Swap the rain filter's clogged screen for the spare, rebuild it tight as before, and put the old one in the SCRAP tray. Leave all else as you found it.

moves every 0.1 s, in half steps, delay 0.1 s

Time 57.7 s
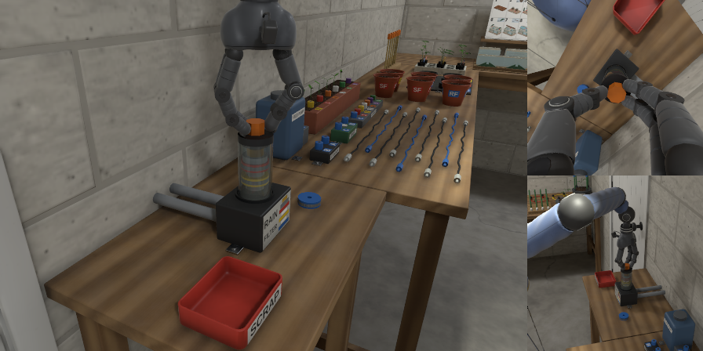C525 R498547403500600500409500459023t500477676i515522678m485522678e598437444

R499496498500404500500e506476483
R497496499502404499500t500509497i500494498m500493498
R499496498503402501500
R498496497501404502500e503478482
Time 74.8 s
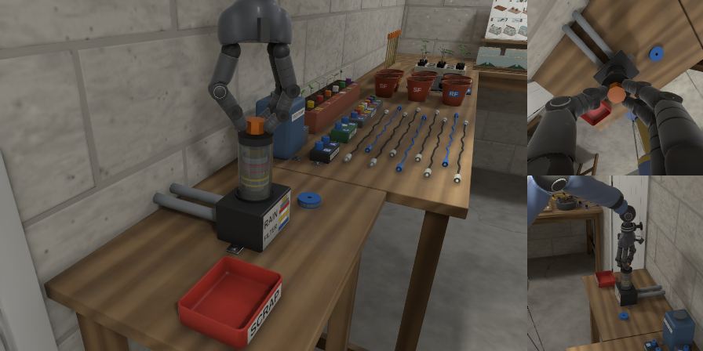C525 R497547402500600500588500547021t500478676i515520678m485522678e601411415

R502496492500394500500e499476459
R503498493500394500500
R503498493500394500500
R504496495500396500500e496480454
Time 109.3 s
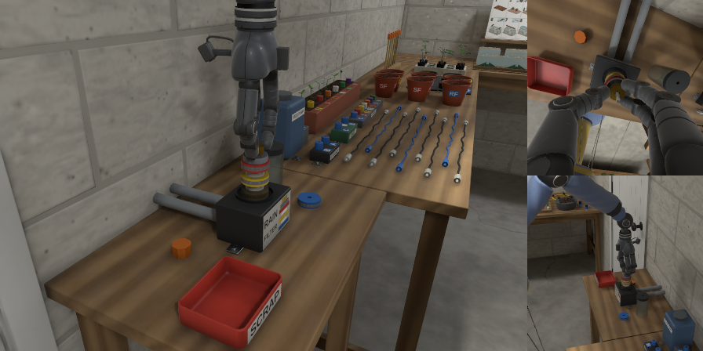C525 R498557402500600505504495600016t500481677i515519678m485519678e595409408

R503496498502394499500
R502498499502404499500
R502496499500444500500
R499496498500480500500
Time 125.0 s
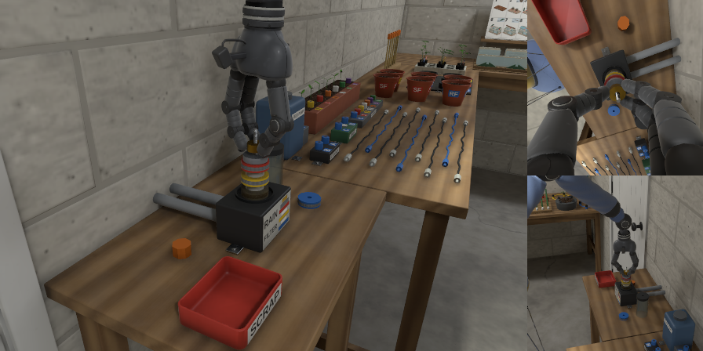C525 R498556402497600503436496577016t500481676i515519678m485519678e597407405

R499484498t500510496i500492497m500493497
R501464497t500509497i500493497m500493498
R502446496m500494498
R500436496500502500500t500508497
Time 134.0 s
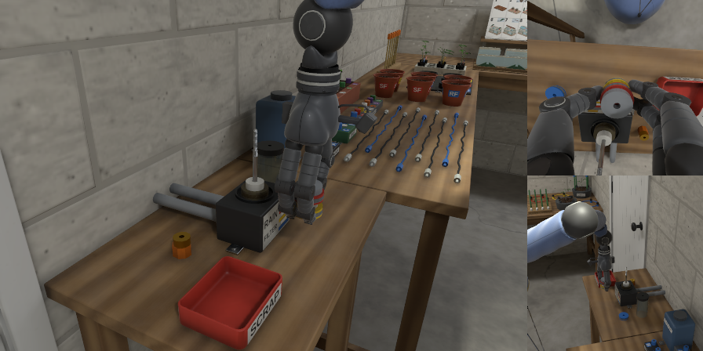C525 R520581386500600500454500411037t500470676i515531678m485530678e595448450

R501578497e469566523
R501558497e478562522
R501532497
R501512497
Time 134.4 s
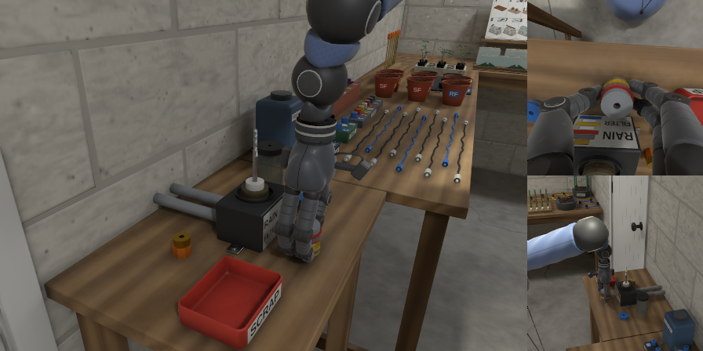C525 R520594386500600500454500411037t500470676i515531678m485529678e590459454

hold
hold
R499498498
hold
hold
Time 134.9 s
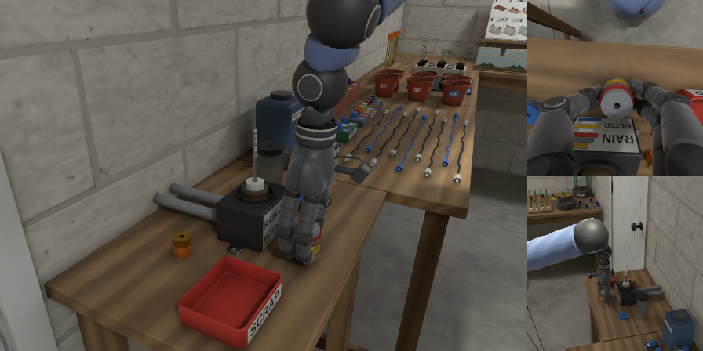C525 R520594386500600500454500411037t500470676i515531678m485530678e590459454

R501498497
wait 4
Rt500512497i500491498m500490498
Rt500505499i500496499m500496499
Rt500499500i500501500m500501500
Rt500498500i500502500m500502500
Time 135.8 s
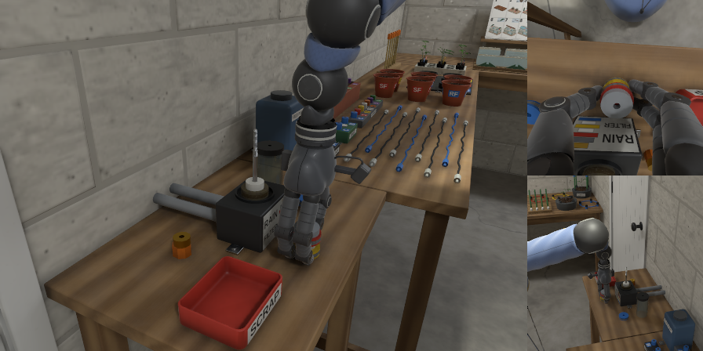C525 R520594386500600500454500411039t500469677i515531678m485530678e590459454

Rt500497500i500503500m500503500
Rt500496500i500504500m500504500
Rt500492500i500507500m500507500
Rt500492500i500507500m500505500
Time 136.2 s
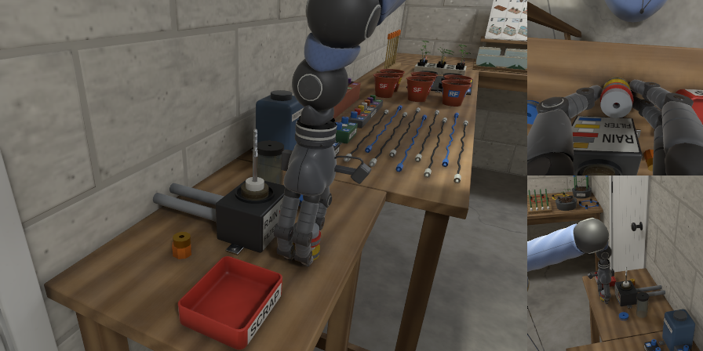C525 R520594386500600500454500411051t500463677i515536678m485536678e590459454

Rt500495500i500507500
Rt500499500m500502500
hold
R501480497i500502501
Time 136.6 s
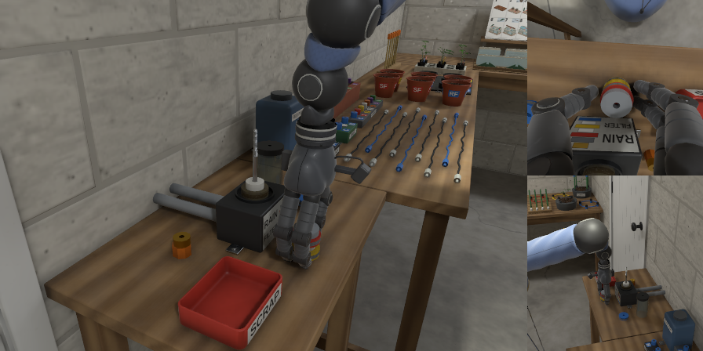C525 R520594386500600500454500411057t500460677i515541678m485538678e590459454

R501454497i500500501
R502430496i500496500
R501418497m500499500e531452489
R501440497
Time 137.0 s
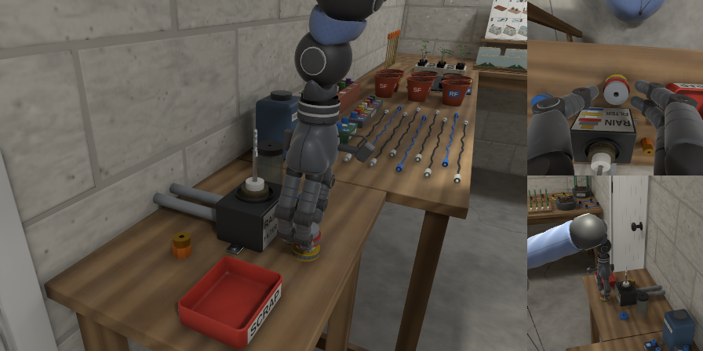C525 R520582386499600500454500411056t500460677i515539678m485538678e595451453

R500474496
R499496498
hold
hold
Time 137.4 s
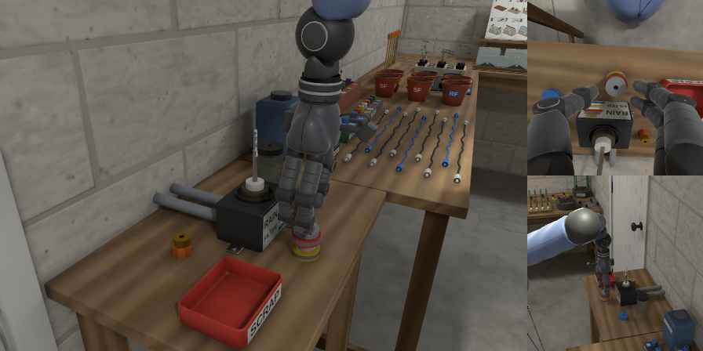C525 R520578386500600500454500411055t500460677i515538678m485538678e596449452

Rt500496502i500504502m500505502
Rt500483504i500518504m500519504
Rt500466504i500531503m500532503
Rt500455499i500543499m500543499
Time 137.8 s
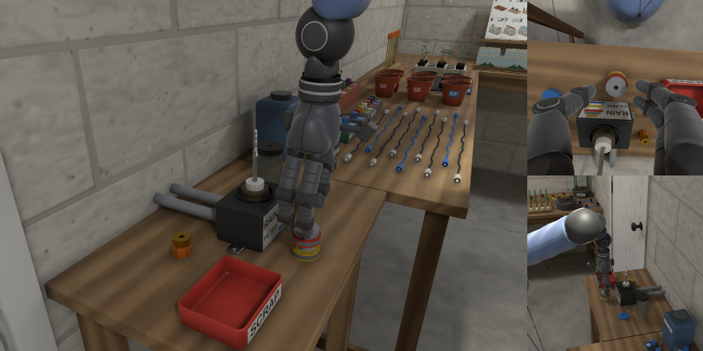C525 R520578386500600500454500411088t500444681i515554682m485555682e596449452

Rt500467497i500532497m500531497
Ri500522496m500522496
Rt500491497
Rt500494498
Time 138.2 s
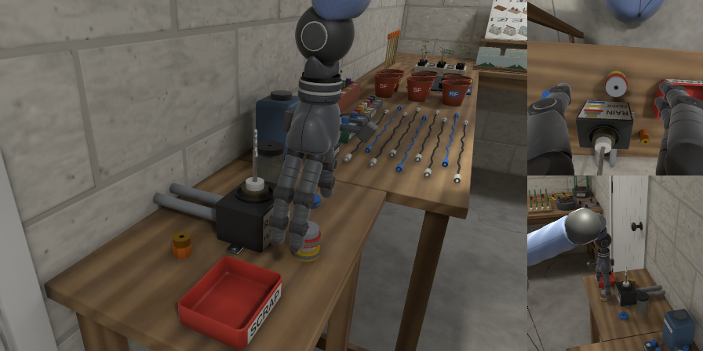C525 R520578386500600500454500411152t500411678i515589679m485589679e596449452

Rt500499499i500499500m500499500
R494488501t500510500i500490500m500490500
R485476506t500512500i500489500m500489500
R479466512t500511499i500490499m500490499
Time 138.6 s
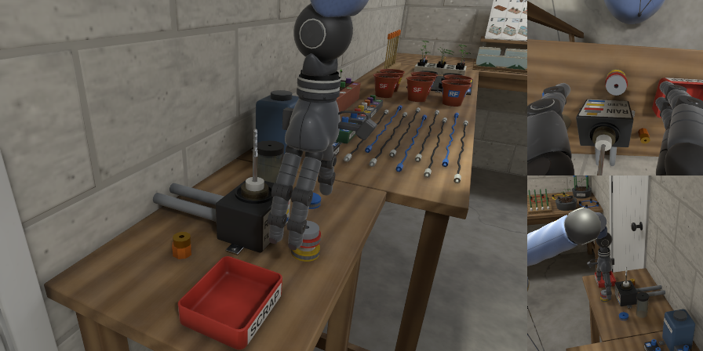C525 R518576387500600500454500411142t500417677i515581679m485581679e597448452

R475458517t500508499i500490499m500490499
R472452519t500507500i500489500m500489500
R470450520t500506500i500488500m500489500e506476487
R467450519t500506500i500488500m500488500e504474484
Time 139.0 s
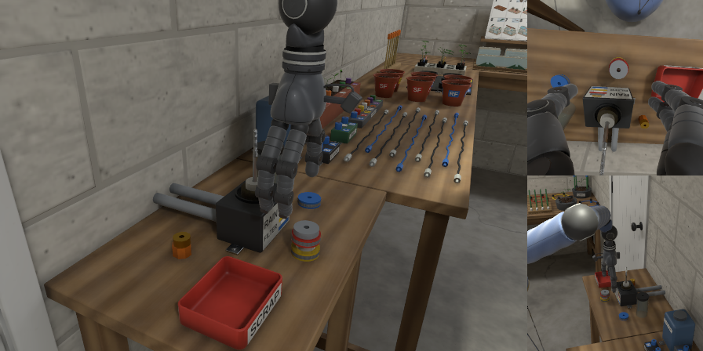C525 R512567392500600500454500411119t500426677i515568678m485568678e598444450

R467450519t500507500i500488500m500489500
R470452520t500508500i500488500m500488500
R470450520t500508500i500488500m500488500
R468452521t500509500i500488498m500488500
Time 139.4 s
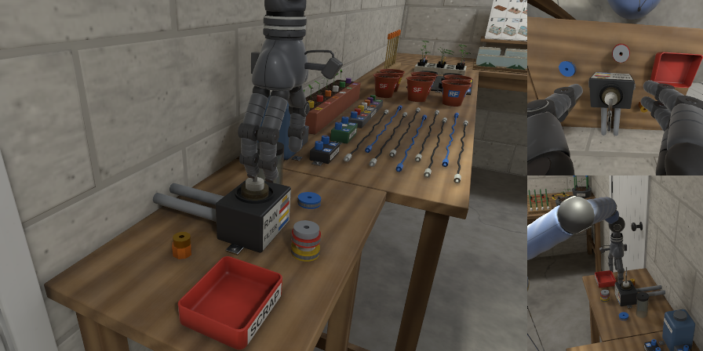C525 R505555398500600500454500411093t500436677i515552678m485552678e599439446

R466454521t500509500i500488493m500488494
R467466519t500510500i500488487m500488488e490486483
R472484519t500509500i500488484m500487483e487494487
R479512512t500509499i500489489m500489488
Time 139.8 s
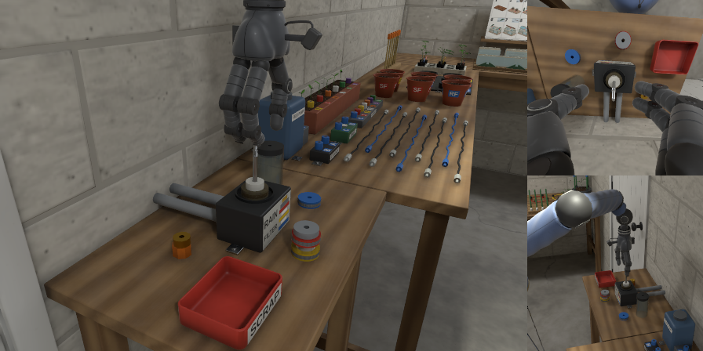C525 R498550402500600500454500411068t500446677i515537666m485537667e598436443

R493540504t500511491i500496494m500491493
R500556500t500512487i500497499m500497498
R501562497t500512484i500497500m500497499
R500564496t500511489i500497500e480536514
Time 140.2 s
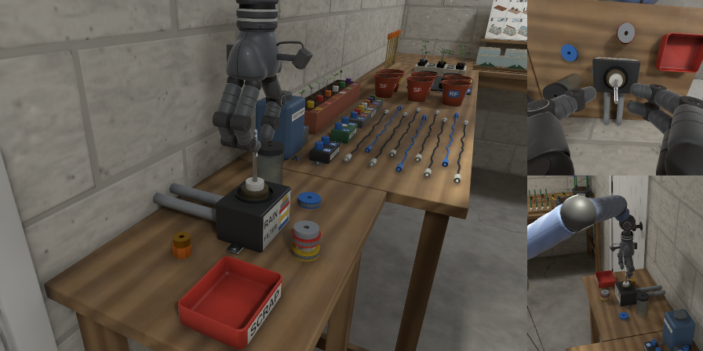C525 R498561403500600500454500411046t500461664i515531660m485530660e594443446

R500562496t500508496i500499500m500499500e481534511
R501554497t500498504i500497499m500497499e482534513
R501546497t500496503i500499500m500499500e485532514
R499534498t500500498e487526510
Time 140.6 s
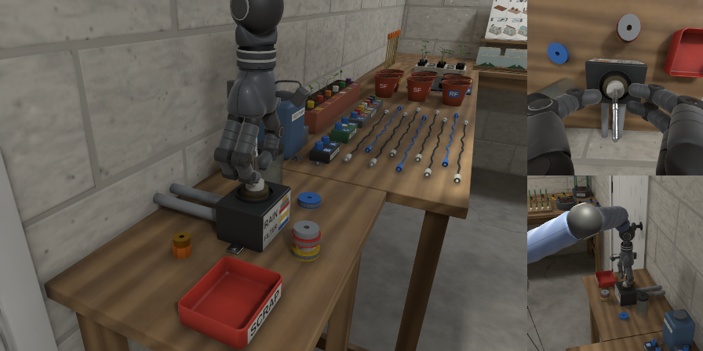C525 R497573403500600500454500411041t500465663i515528660m485528660e590449448

R501526497t500503496e491520508
R501514497t500504497m500501500
Rt500503499
hold
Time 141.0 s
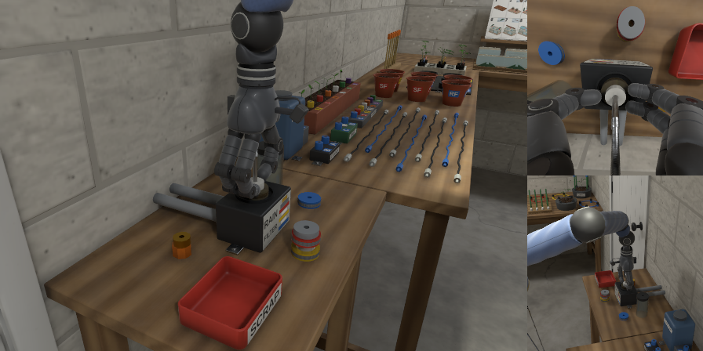C525 R497577403500600500454500411037t500469659i515528660m485529660e589451449

hold
Rt500505500i500495500m500495500
hold
Rt500504500m500495500
Rt500503500i500495500m500495500
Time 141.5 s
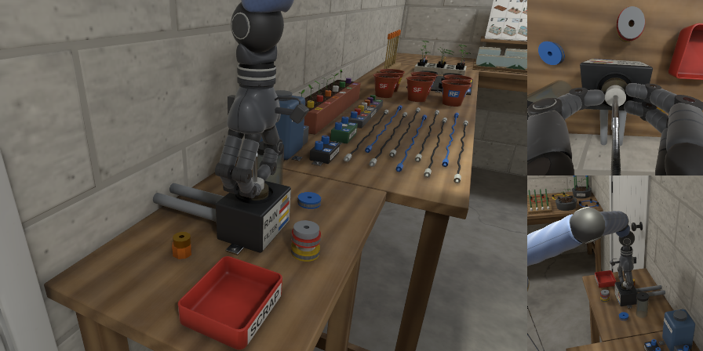C525 R498577403500600500454500411028t500473659i515524660m485524660e589451449

Rt500503500i500500501m500495500
Rt500503500m500495500
Rt500504500i500502500m500495500
Rt500499500i500499500m500501500
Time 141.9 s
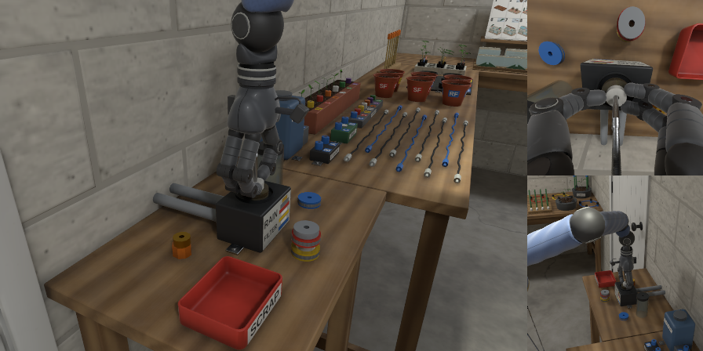C525 R498577403500600500454500411023t500476659i515523660m485520660e589451449

Rt500501499i500498499m500499499
Rt500502498i500496499m500498498
R501490497t500503498
R501462497t500504498i500497499m500496499
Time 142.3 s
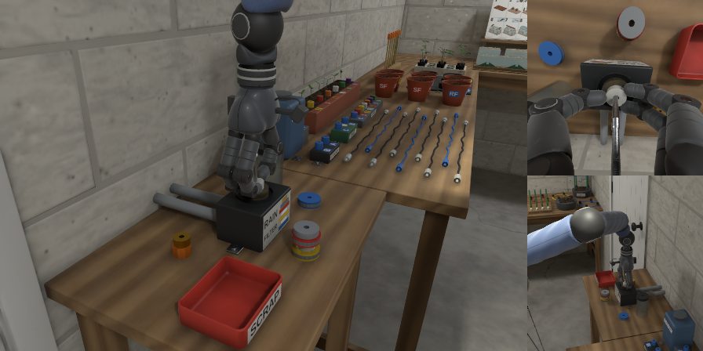C525 R498577403500600500454500411022t500476658i515521659m485519659e589451449

R501432497
R501406497t500503499e524452481
R500394496i500497499e524444474
R500394496t500503499e524448474
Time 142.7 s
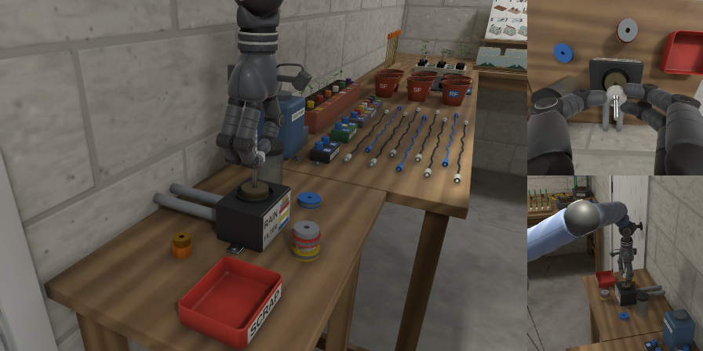C525 R498559403499600500454500411021t500477658i515521659m485519660e595441445

R508410505499496498500t500504499i500496499m500496498e526458482
R526444529499488498500e540472501
R548476553502482499500
R561506566502478499500
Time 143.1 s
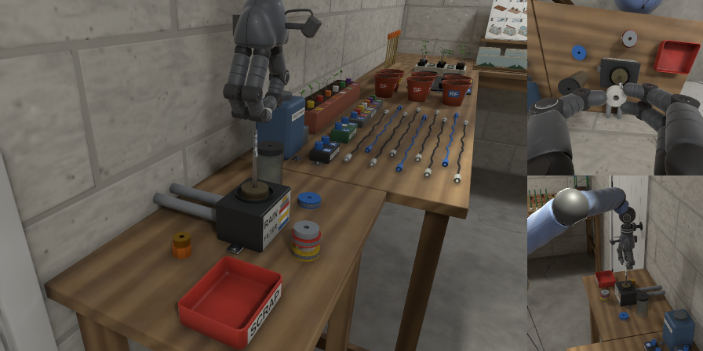C525 R503546409500600500461500408021t500477658i515521660m485519660e605434445

R564528569500478500500
R560546565500478500500e556524543
R553560554502476499500e541526538
R542576543502476499500e524536537
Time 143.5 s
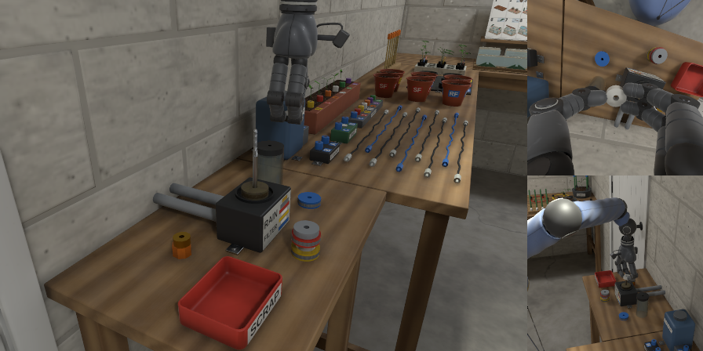C525 R516556423500600500478500402021t500477658i515521660m485519660e617438455

R530588531502478499500e508546537
R520596521502478499500e494552534
R514596512500478500500e486550527
R509588507500480500500
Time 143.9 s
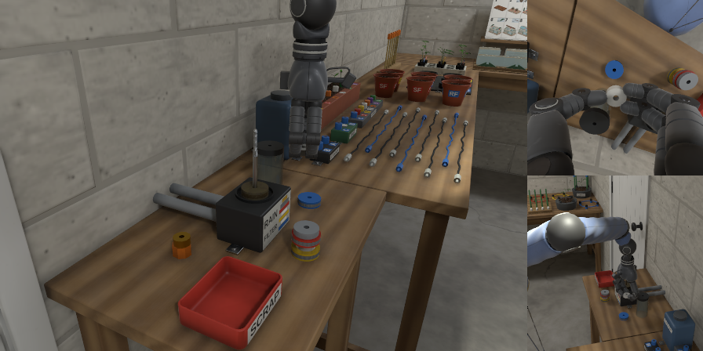C525 R521577429500600500495500400021t500477658i515521660m485519660e617448461

R503570501500484500500
R501536497501490502500
R501508497
hold
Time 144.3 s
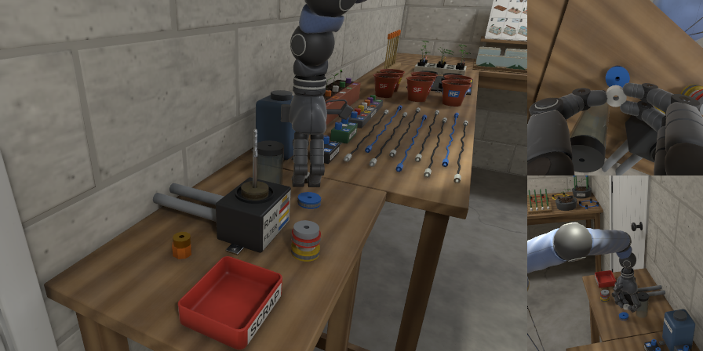C525 R522586429500600500503500400021t500477658i515521660m485519660e615453464

R501496497
hold
hold
R508514498
R519536496
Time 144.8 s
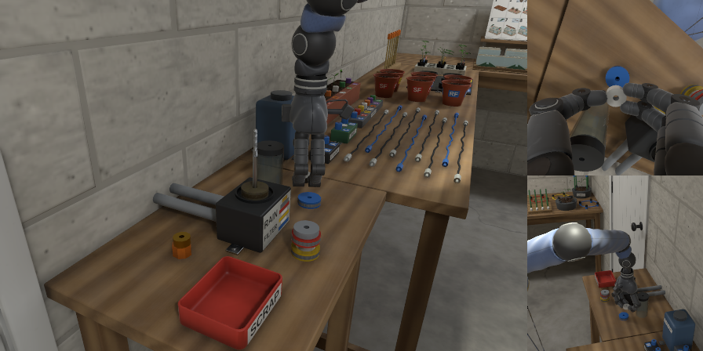C525 R522587429500600500503500400021t500477658i515521660m485519660e615454464

R519546496500502500500e496528512
R511538496
R504522495
R502508496
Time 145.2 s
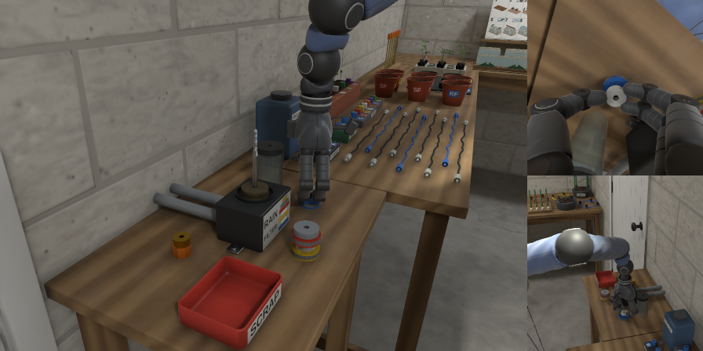C525 R525596429500600500502500400021t500477658i515521660m485519660e614458466

hold
hold
hold
R502498499
R504496500
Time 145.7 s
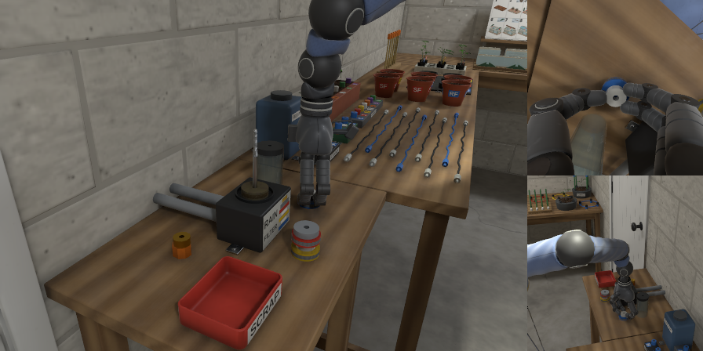C525 R525596429500600500502500400021t500477658i515521660m485519660e615458466

R503498498
hold
hold
hold
hold
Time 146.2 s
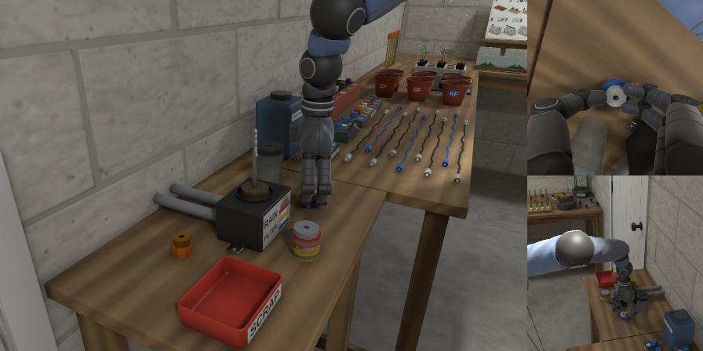C525 R526596429500600500502500400021t500477658i515521660m485519660e615458466

hold
Rt500502500i500498499m500498499
Rt500499500i500499500m500499500
Rt500498500i500502500m500502500
Rt500497500i500503500m500503500
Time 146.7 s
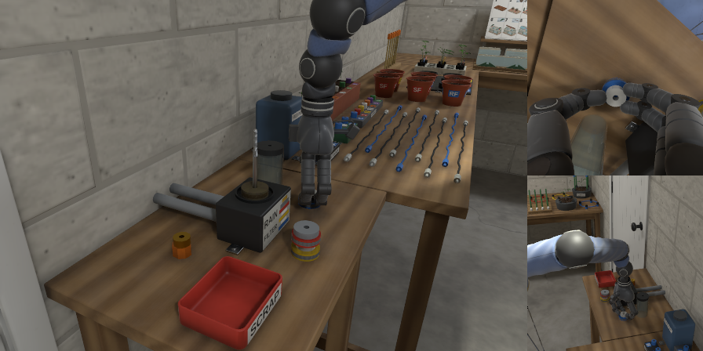C525 R526596429500600500502500400022t500475658i515521660m485519660e615458466

Rt500497500i500505500m500505500
Rt500494500i500507500m500509500
Rt500494500i500508500m500507500
Ri500507500
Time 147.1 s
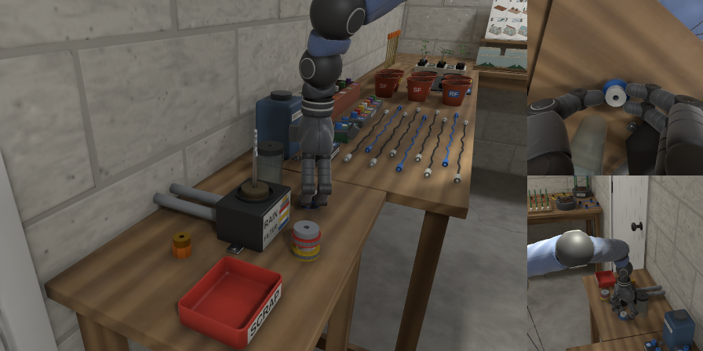C525 R526596429500600500502500400035t500470658i515527659m485527660e615458466

Rt500499501i500505501m500503501
Rt500501500
hold
Rt500501500i500501501
R499488498m500502500
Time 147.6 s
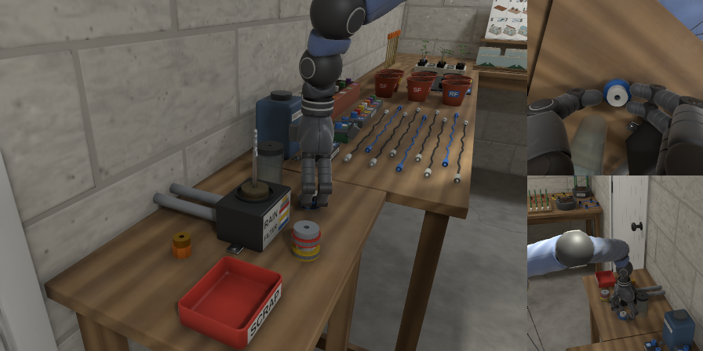C525 R526596429500600500502500400038t500469658i515531660m485528660e615458466

R501470497i500500501
R501452497i500498500m500501500
R501440497m500499500e513468487
R498448497i500498500
